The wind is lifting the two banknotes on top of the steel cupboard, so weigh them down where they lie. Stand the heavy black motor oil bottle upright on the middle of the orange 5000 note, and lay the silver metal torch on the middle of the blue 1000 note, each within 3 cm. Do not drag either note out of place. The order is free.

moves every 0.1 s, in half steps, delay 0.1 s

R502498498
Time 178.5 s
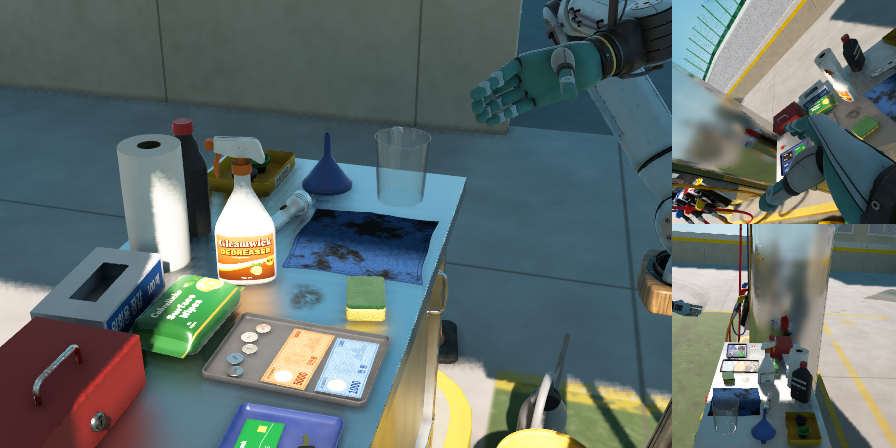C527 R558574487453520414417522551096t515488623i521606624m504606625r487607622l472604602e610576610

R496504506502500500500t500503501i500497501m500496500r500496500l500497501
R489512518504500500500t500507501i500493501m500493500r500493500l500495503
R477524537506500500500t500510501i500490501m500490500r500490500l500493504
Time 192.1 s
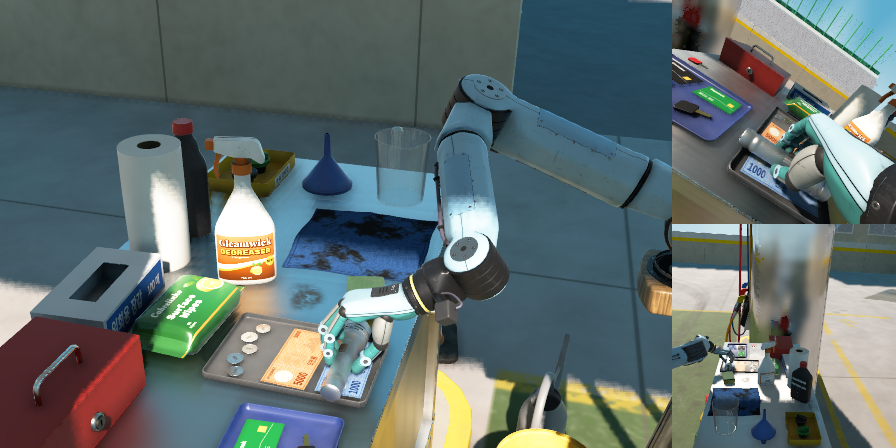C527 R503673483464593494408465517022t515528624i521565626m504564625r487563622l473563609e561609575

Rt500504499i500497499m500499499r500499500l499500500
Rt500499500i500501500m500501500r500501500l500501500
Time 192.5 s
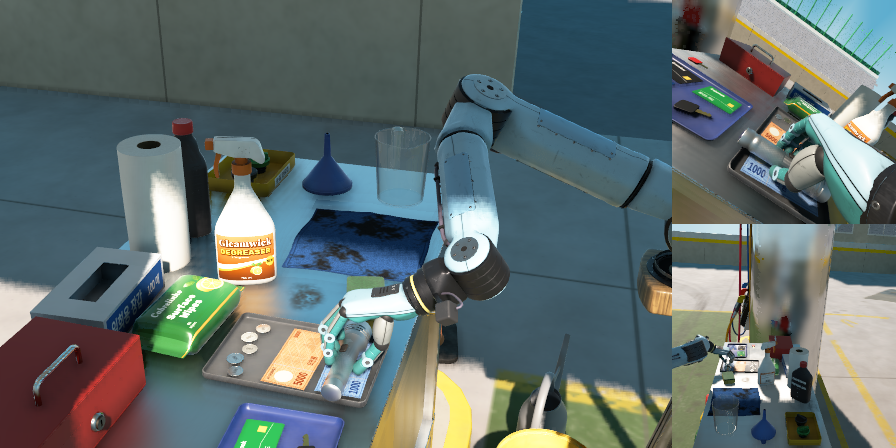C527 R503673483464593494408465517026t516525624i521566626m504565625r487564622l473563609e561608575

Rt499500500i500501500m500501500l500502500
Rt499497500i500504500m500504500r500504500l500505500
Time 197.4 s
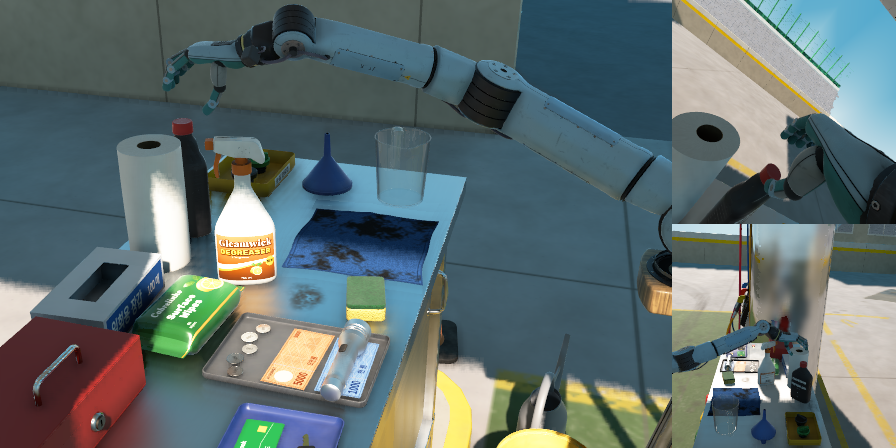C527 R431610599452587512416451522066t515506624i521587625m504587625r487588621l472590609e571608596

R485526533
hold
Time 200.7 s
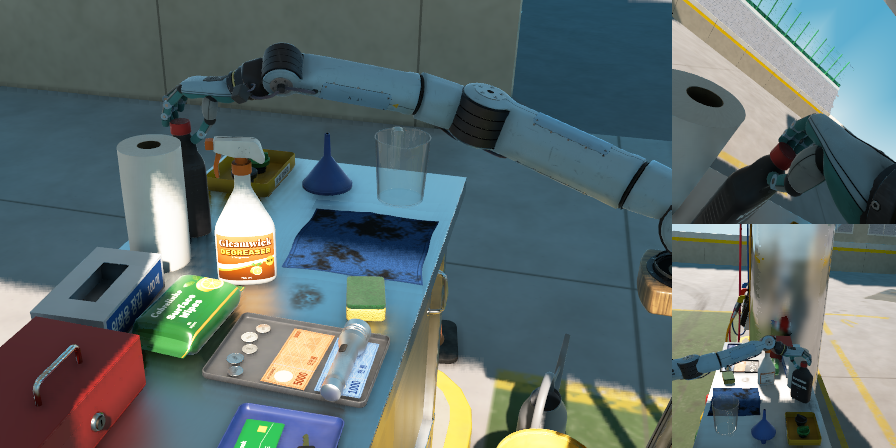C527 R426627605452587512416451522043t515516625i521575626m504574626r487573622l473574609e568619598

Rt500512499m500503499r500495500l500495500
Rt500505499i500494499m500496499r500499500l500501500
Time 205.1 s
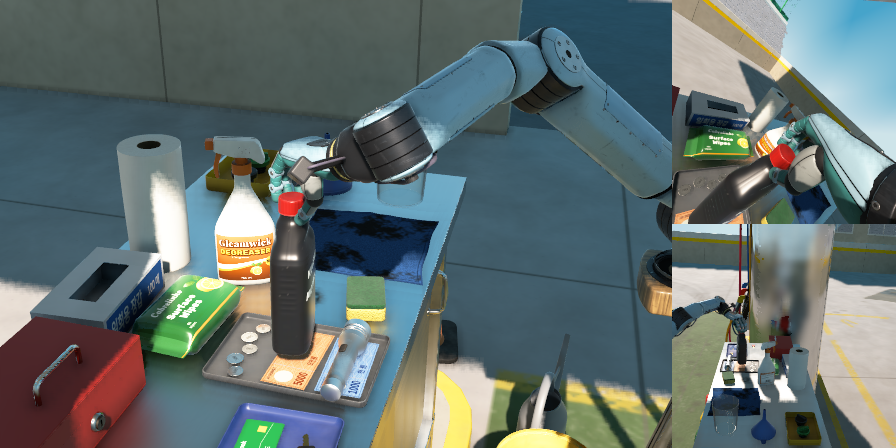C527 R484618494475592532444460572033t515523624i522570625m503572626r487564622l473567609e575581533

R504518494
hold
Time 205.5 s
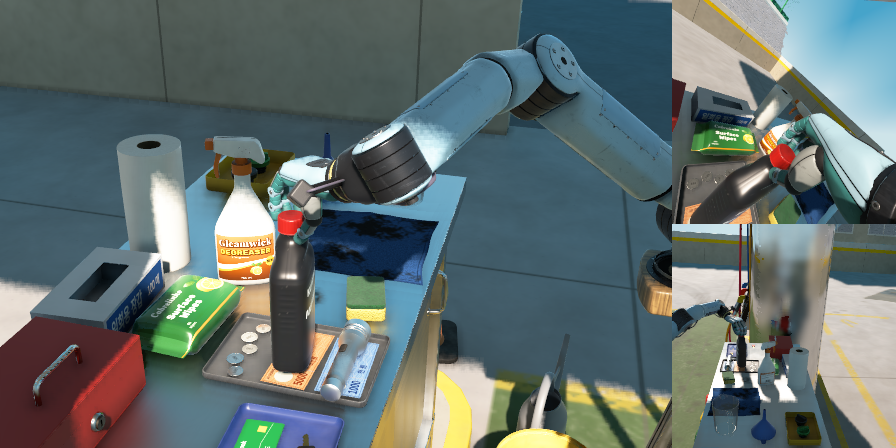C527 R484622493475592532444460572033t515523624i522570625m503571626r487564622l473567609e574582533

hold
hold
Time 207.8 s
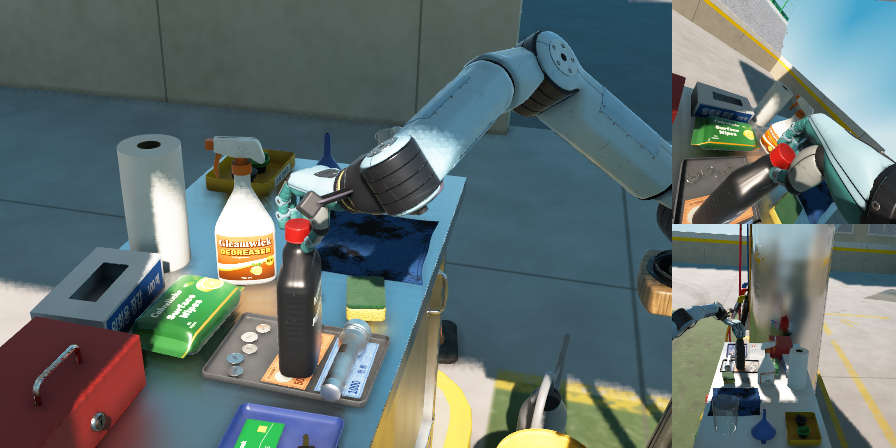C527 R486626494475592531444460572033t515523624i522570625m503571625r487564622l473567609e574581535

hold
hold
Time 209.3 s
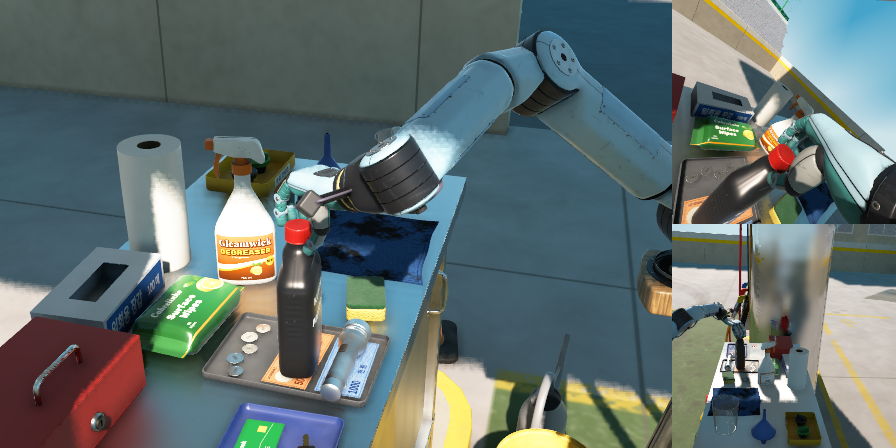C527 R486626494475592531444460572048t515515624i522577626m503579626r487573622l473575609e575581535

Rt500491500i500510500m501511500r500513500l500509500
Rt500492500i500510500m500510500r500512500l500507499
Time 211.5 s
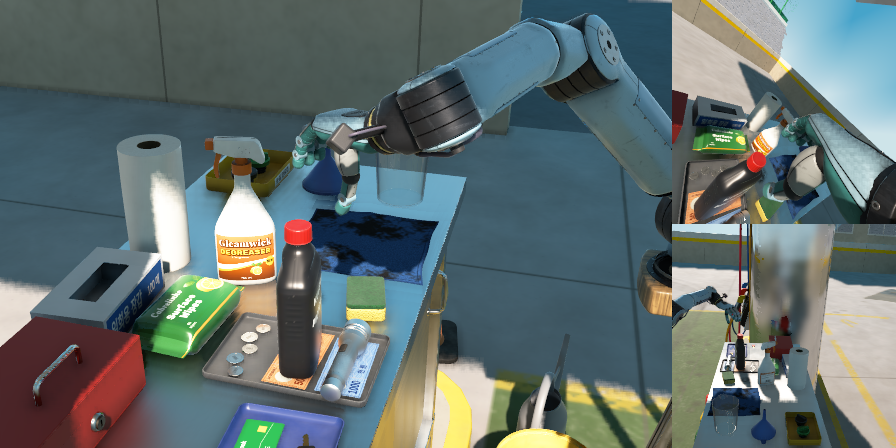C527 R495602484475592531444460572076t515501624i521593626m504593626r487592622l473595607e585572525

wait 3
R502500500
hold
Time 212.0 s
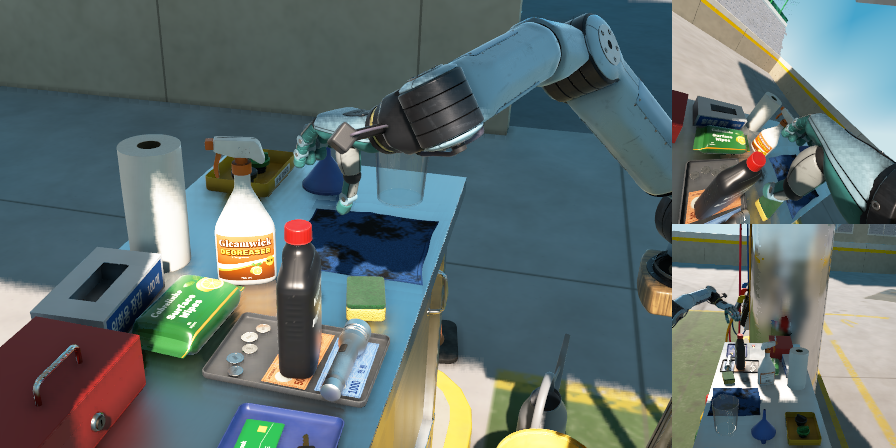C527 R496602484475592531444460572076t515501624i521593626m504593626r487592622l473595607e585572524

hold
R502498500
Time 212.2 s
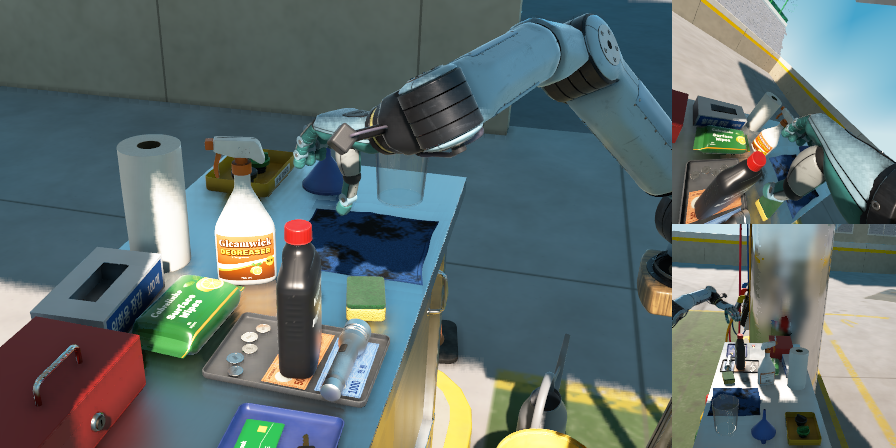C527 R495602484475592531444460572076t515501624i521593626m504593626r487592622l473595607e585572524

hold
hold
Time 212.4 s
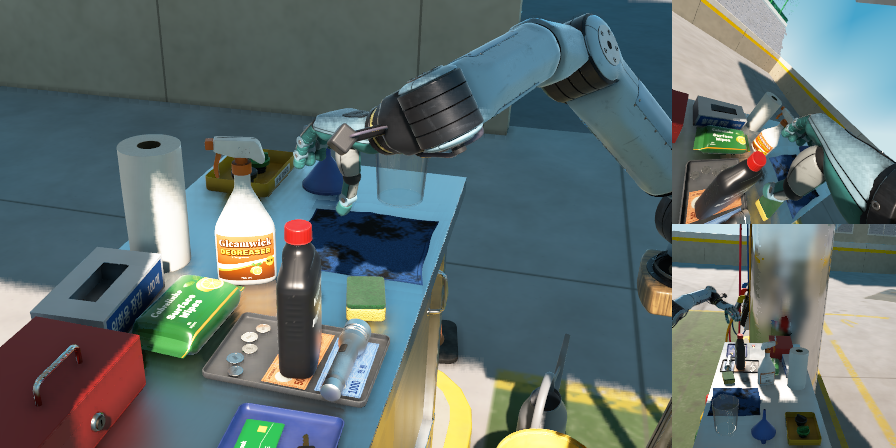C527 R495602484475592531444460572076t515501624i521593626m504593626r487592622l473595607e585572524

hold
hold
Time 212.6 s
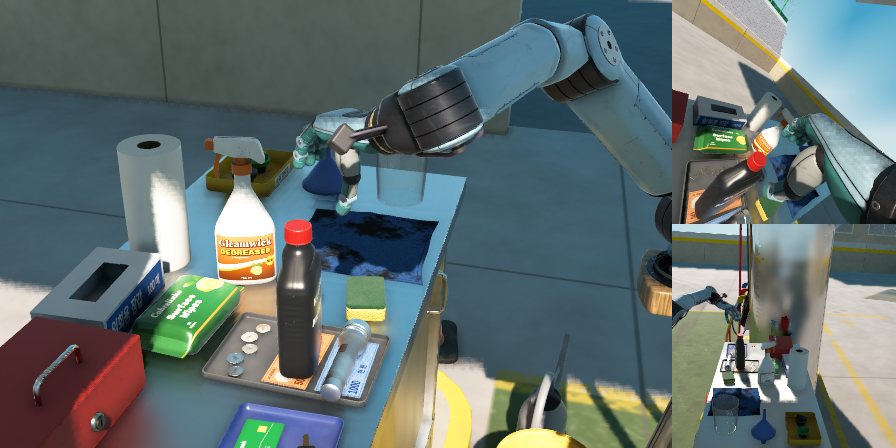C527 R495602484475592531444460572076t515501624i521593626m504593626r487592622l473595607e585572524

hold
hold
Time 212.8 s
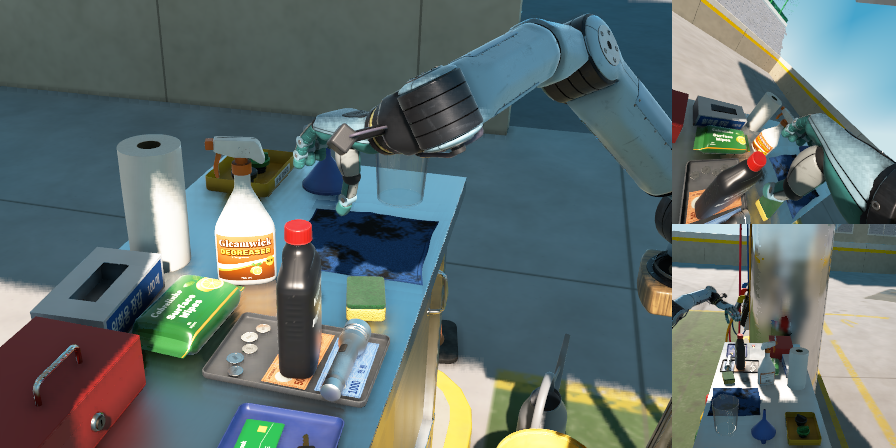C527 R495602484475592531444460572076t515501624i521593626m504593626r487592622l473595607e585572524

done
